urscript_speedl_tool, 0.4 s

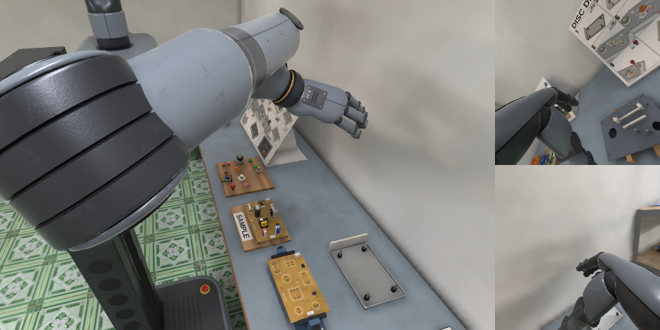R 180 264 543, 38 66 65, 87 -1 -50, 96, tips 17 -13 122, 29 106 123, 6 107 125, -18 107 121. L -205 581 1384, 5 92 39, -81 27 -52, 96, tips 17 13 122, 29 -106 123, 6 -107 125, -18 -107 121. Base. Camera 714, 0 60 80, 100 0 0

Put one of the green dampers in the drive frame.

speedl(in_tool([-0.008, -0.011, 0.036, 0.47, 0.41, 0.77]), a=5) # right
rq_move(0) # right
set_thumb([0.000, 0.000, 0.000]) # right
set_index([0.000, 0.000, 0.000]) # right
set_middle([0.000, 0.000, 0.000]) # right
set_ring([0.000, 0.000, 0.000]) # right
speedl(in_tool([0.000, 0.000, 0.000, 0.00, 0.00, 0.00]), a=5) # left
rq_move(0) # left
set_thumb([0.000, 0.000, 0.000]) # left
set_index([0.000, 0.000, 0.000]) # left
set_middle([0.000, 0.000, 0.000]) # left
set_ring([0.000, 0.000, 0.000]) # left
set_base([0.000, 0.000, 0.000])
